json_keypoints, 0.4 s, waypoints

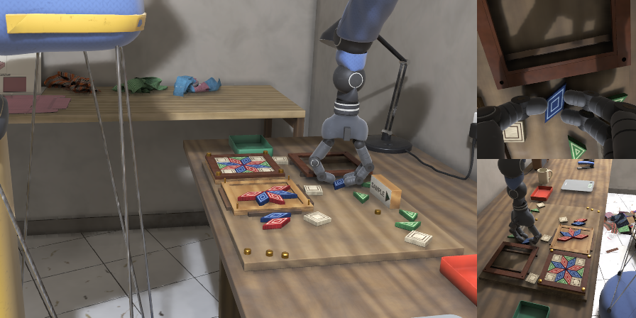R 694 91 28, 0 0 -100, 92 -39 0, 21, tips 0 -25 159, 15 20 161, -15 17 161. Camera 3 -1044 497, 33 89 -30, 94 -34 3
{"arm": {"points": [694.4, 91.2, 147.8, 675.5, 99.0, 27.8, 713.1, 83.1, 27.8], "thumb": [0.0, -24.8, 159.4], "index": [15.2, 19.5, 160.6], "middle": [-15.2, 17.4, 160.8]}}

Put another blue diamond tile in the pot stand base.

{"arm": {"points": [694.4, 92.2, 148.0, 682.0, 96.6, 28.1, 705.2, 86.5, 28.0], "thumb": [0.0, -20.2, 156.9], "index": [15.2, 15.9, 158.4], "middle": [-15.2, 14.9, 158.5]}}
